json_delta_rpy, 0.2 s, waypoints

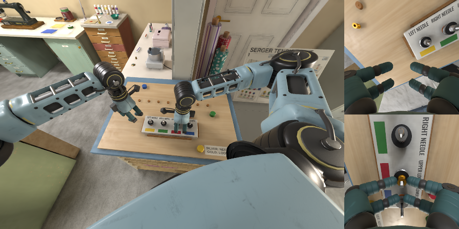R 346 -194 54, 0 0 -100, 85 -53 0, 15, tips 19 -15 109, 19 16 109, -19 10 107, -19 -11 107. L 460 8 118, 0 0 -100, -88 -47 0, 28, tips 19 22 109, 19 -22 109, -19 -22 109, -19 22 109. Base. Head -27 56. Camera 118 -33 562, 50 -25 -83, -45 -89 0

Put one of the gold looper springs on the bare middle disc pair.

{"right": {"position": {"x": -0.7, "y": 0.1, "z": 12.4}, "grip": 0.26, "thumb": {"thumb_x": 0.0, "thumb_y": -8.0, "thumb_z": 0.1}, "index": {"index_x": 0.0, "index_y": 6.0, "index_z": 0.0}, "middle": {"middle_x": 0.0, "middle_y": 11.0, "middle_z": 2.0}, "ring": {"ring_x": 0.0, "ring_y": -10.0, "ring_z": 2.0}}, "left": {"position": {"x": 0.1, "y": 0.0, "z": 0.0}, "thumb": {"thumb_x": 0.0, "thumb_y": 0.5, "thumb_z": -0.2}, "index": {"index_x": 0.0, "index_y": -0.1, "index_z": 0.1}, "middle": {"middle_x": 0.0, "middle_y": -0.3, "middle_z": 0.1}, "ring": {"ring_x": 0.0, "ring_y": 0.3, "ring_z": 0.1}}}
